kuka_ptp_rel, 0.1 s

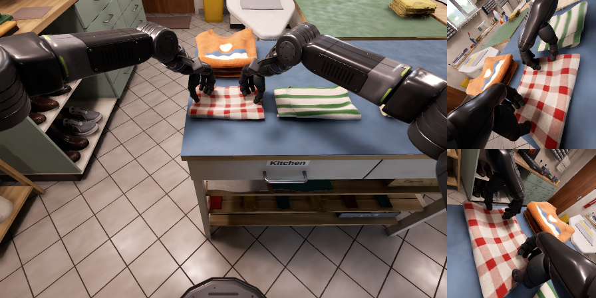R joints 93 26 -87 68 81 -54 9, 660 -87 892, 0 0 -100, 82 57 0, 32, tips 15 25 124, 21 71 125, 4 72 125, -12 71 122, -28 72 110. L joints 105 20 -112 62 108 -40 -2, 667 65 891, 0 0 -100, -77 64 0, 34, tips 15 -23 124, 21 -72 125, 4 -72 125, -13 -70 122, -28 -72 109. Torso joints 227. Base. Head 0 46. Camera 126 0 1307, 62 0 -79, 0 -100 0

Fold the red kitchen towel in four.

R: PTP_REL {A1 -0.25, A2 -0.40, A3 -0.14, A4 -0.55, A5 -0.08, A6 -0.17, A7 -0.10}
R: GRIP(29.0)
R: SET_ring({ring_x 0.0, ring_y -1.7, ring_z 0.0})
R: SET_little({little_x 0.0, little_y -1.9, little_z 0.0})
L: PTP_REL {A1 -0.48, A2 -0.32, A3 0.13, A4 -0.56, A5 0.02, A6 -0.31, A7 -0.43}
L: GRIP(32.8)
L: SET_thumb({thumb_x 0.0, thumb_y 1.1, thumb_z 0.4})
